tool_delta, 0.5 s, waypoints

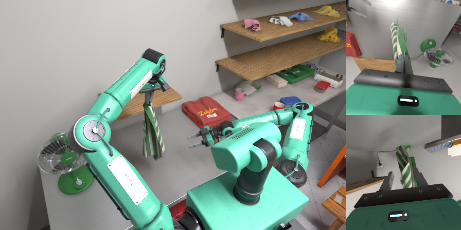R 101 843 851, -92 40 -6, 6 -1 -100, 57. L -105 539 801, -16 98 14, -87 -7 -49, 2. Base. Camera 1974, 0 61 79, 100 -1 0

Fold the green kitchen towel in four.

R504496512499497500500 L500500500500500459498
